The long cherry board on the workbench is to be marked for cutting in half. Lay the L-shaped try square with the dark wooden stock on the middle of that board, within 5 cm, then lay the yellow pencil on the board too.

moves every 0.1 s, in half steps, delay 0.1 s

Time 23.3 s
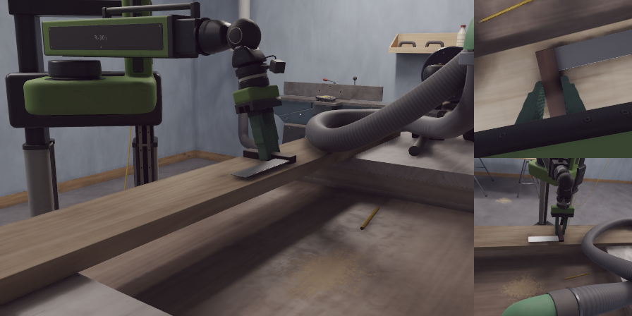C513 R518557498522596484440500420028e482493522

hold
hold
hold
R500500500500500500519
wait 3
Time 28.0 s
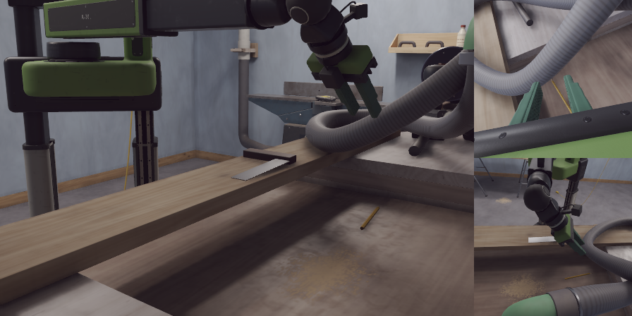C513 R564529478549571550571500430038e514481460

R513480491508464492500
R510484492508470494500
R505488495507478496500
R505490497505486497500
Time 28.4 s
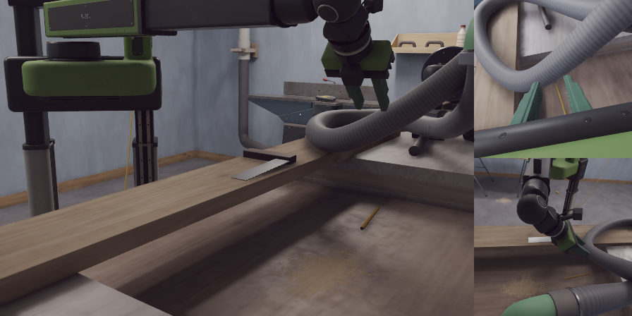C513 R566526477541567562584499445038e521481453

R502494499502492499500
hold
R500498500
hold
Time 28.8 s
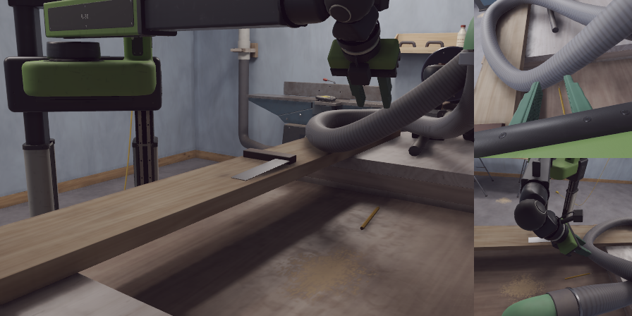C513 R566525476537566566587500451038e524481450

hold
R500502498
R500510500e500512498
R500520500e500522498
R500534500e500536498
R500546500e502544499
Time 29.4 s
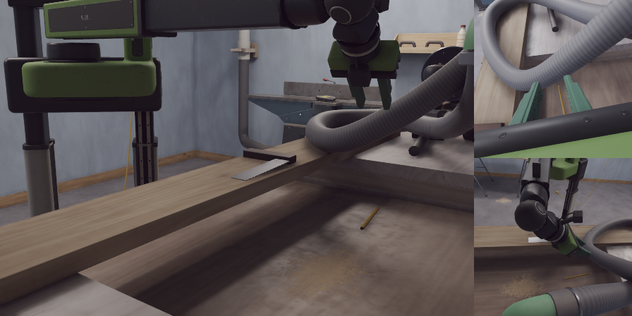C513 R566527476537566566587500451038e524483450

R500556500e502552500
R500566500e503556503
R500566500e503556503
R500564500e503556503
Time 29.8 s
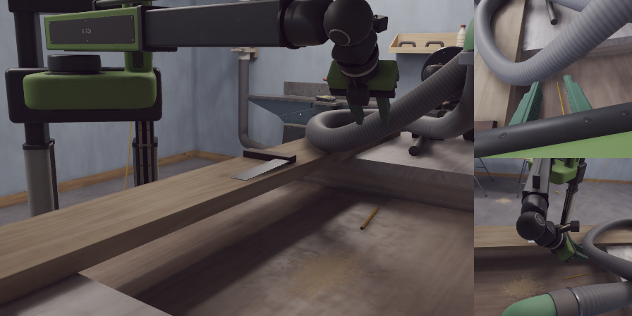C513 R566536476537566565587500451038e524493450

R500564498e502554500
R500562498e502554500
R500560500e502554500
R500560500e500554500
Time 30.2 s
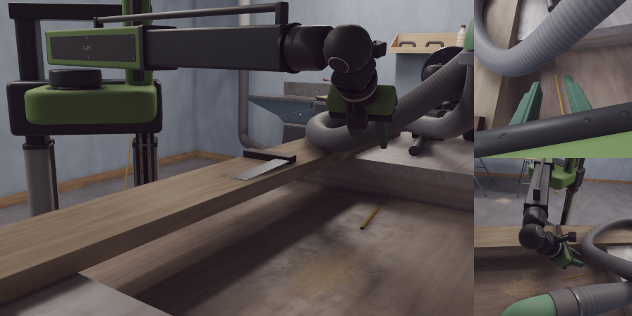C513 R566546476536567565587500451038e524501450

R500558500e500554500
R500562500e502554500
R500560500e502554500
R500562500e502554500
